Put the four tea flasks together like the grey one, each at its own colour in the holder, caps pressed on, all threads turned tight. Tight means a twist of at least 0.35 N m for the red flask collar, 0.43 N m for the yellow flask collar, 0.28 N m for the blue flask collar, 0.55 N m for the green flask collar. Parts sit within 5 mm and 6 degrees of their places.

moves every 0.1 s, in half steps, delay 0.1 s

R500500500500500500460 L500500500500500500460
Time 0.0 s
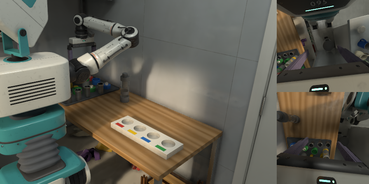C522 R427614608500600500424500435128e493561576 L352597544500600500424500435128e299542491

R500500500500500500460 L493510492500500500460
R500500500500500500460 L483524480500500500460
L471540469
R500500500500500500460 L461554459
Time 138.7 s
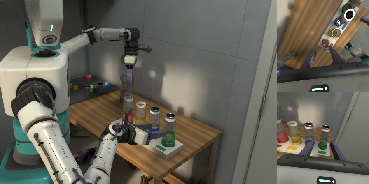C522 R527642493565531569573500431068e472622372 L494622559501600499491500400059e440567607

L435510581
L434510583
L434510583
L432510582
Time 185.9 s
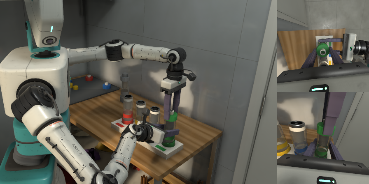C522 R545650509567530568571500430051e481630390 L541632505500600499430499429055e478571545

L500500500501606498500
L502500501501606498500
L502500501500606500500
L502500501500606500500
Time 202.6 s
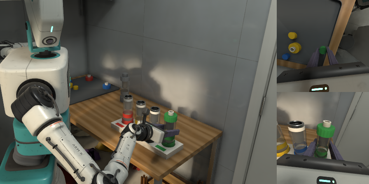C522 R545650509568531566570500428051e481630391 L370657645500600501463501407033e334586579

L591470431e502490501
L590470432e509496514
L590470432e512496520
L591472431e520496531
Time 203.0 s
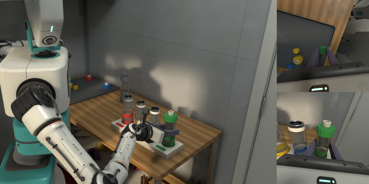C522 R545650509568531566570500428051e481630391 L389650630500600501463501407033e334583579

L591474431e523494537
L591472431e535496550
L590472432e543498556
L590472432e552496564
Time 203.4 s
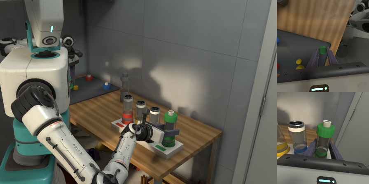C522 R545650509568531566570500428051e481630391 L408644615500600501463501407033e339582587

L588472431e566498569
L588472431e583498573
L591472431
L590472432498500499500
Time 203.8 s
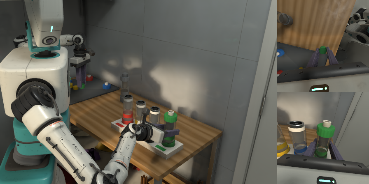C522 R545650509568531566570500428051e482630391 L428637600500600501463501407033e353581602

L588472431
L589472430
L589472430
L589472430
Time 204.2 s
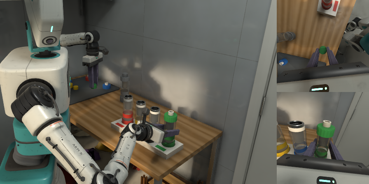C522 R545650509568531566570500428051e482630391 L447631585500600500462500407033e382582616

L589472430
Re500500500 L589472430e644494488
L589472430e630478476
L588472429e616456464
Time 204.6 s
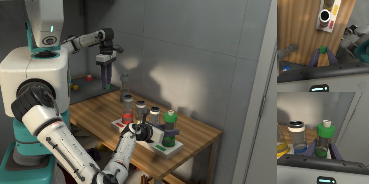C522 R545650509568531566570500428051e482630391 L467625570500600500463500407033e415583618

L588472429e598444459
L588472429e592446449
L588474427e588448440
L588476427e579452436
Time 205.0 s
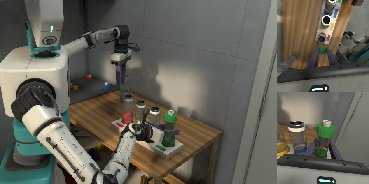C522 R545650509568531566570500428051e482630391 L486619554500600500463500407033e439572609

L588476427e576462429
L587478426
L587480426
L587484426
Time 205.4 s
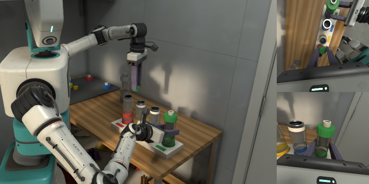C522 R545650509568531566570500428051e481630391 L505613538500600500463500407033e457564592

L588486424
L589490422
L586496423
L580506429
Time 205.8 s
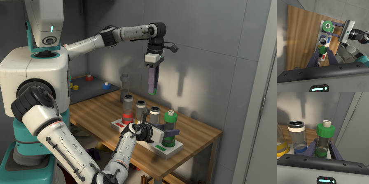C522 R545650509568531566570500428051e481630391 L524610521499600500463500407033e470561570

L569514437
L555526452
L537536468
L522536484
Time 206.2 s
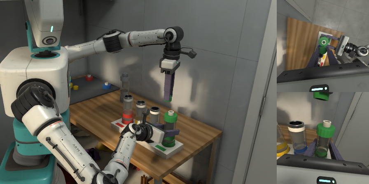C522 R545650509568531566570500428051e481630391 L538613507500600500463500407033e476562546

L510528494
L504516497
hold
hold
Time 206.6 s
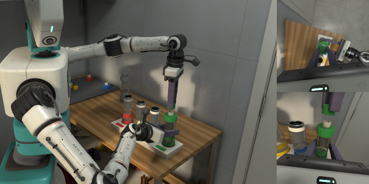C522 R545650509568531566570500429051e482630391 L541619505501600500463500407033e477566542

hold
hold
L500512500500492500500
L500522500500482500500
L500522500500474500500
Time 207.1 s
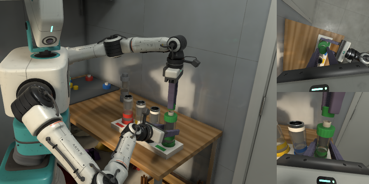C522 R545650509568531566570500428051e482630391 L541620505501600500467500406033e477566543

L500516500500466500500
L500512500500462500500
L499506502500462500500
L499506502500462500500
